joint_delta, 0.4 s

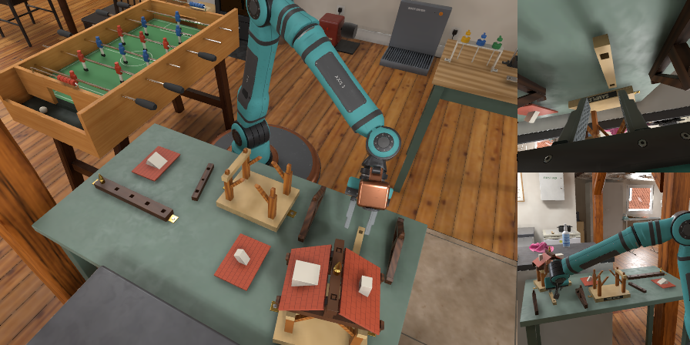R joints -80 7 109 -54 49 88, 318 691 69, 67 28 -69, -39 92 -1, 42. Camera 879 903 825, -49 -50 -71, -72 69 0

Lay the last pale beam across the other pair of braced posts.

R498521499483481525500
